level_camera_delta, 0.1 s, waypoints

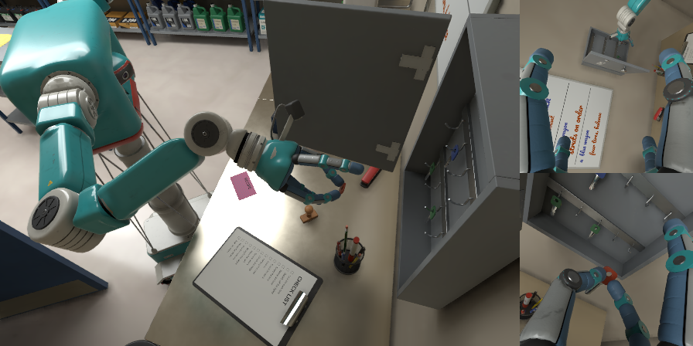R 68 403 268, 88 36 -30, -37 15 -92, 7, tips 0 -10 124, 76 0 122, 0 11 124, -76 0 122. L -307 184 828, 58 18 -80, -78 41 -47, 126, tips 0 73 123, 73 0 123, 0 -73 123, -73 0 123. Camera 885, -10 79 60, 99 13 0

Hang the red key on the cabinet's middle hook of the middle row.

R547455497503503482493t500511494i500500500m500486491r500500500 L500500500
